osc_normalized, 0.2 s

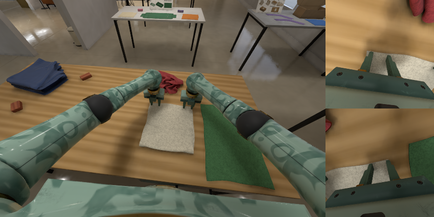R 577 -111 855, 7 0 -100, -5 -100 0, 37. L 585 91 855, 6 -1 -100, -7 -100 1, 37. Base. Camera 121 6 1422, 60 5 -80, 8 -100 0

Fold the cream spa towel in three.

[0.000, 0.015, 0.000, 0.000, 0.000, 0.000, 0.44, -0.001, -0.011, 0.000, 0.000, 0.000, 0.000, 0.43, 0.000, 0.000, 0.000]
